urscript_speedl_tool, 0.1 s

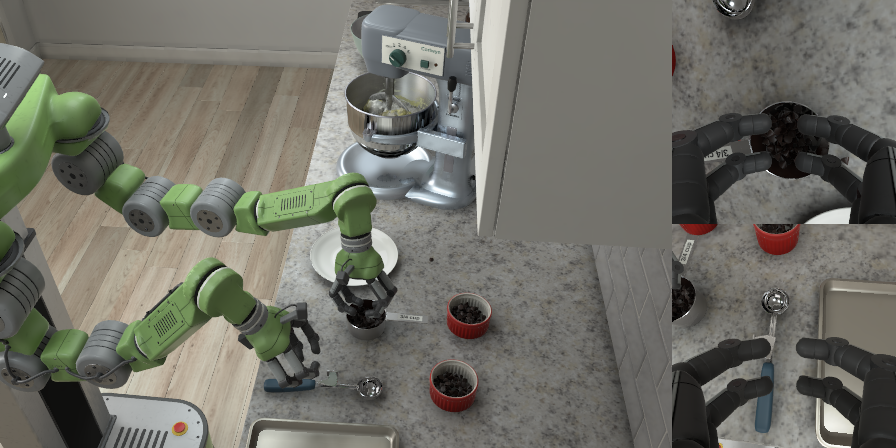R -76 1022 787, 57 82 1, 2 0 -100, 19, tips 19 -18 131, 18 18 131, -18 18 131, -18 -18 131. L 25 1081 961, 9 95 -29, -90 20 38, 20, tips 18 18 131, 18 -18 131, -18 -18 131, -18 18 131. Camera 1136, -2 66 75, 100 3 0

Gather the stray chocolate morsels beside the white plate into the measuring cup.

speedl(in_tool([0.000, 0.000, 0.000, 0.00, 0.00, 0.00]), a=5) # right
rq_move(215) # right
set_thumb([0.000, 0.000, 0.000]) # right
set_index([0.000, 0.000, 0.000]) # right
set_middle([0.000, 0.000, 0.000]) # right
set_ring([0.000, 0.000, 0.000]) # right
speedl(in_tool([-0.092, -0.036, -0.070, 0.01, -0.27, 0.58]), a=5) # left
rq_move(215) # left
set_thumb([0.000, 0.000, 0.000]) # left
set_index([0.000, 0.000, 0.000]) # left
set_middle([0.000, 0.000, 0.000]) # left
set_ring([0.000, 0.000, 0.000]) # left
